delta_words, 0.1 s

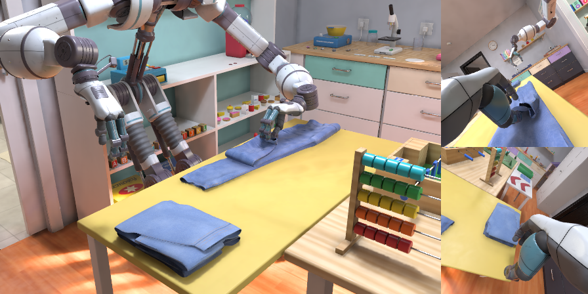R -299 431 1052, -7 100 6, 62 9 -78, 69, tips 21 14 153, 30 102 154, 6 103 155. L 164 581 1476, -42 77 -48, 51 63 58, 30, tips 21 -32 153, 30 -83 155, 6 -82 155. Base. Camera 635, -1 39 92, 100 2 0

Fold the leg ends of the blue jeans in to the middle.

R open 1t500500500i500500500m500499500 L right 1 up 2 away 1 close 2t500498500i500501500m500500500 B500500500
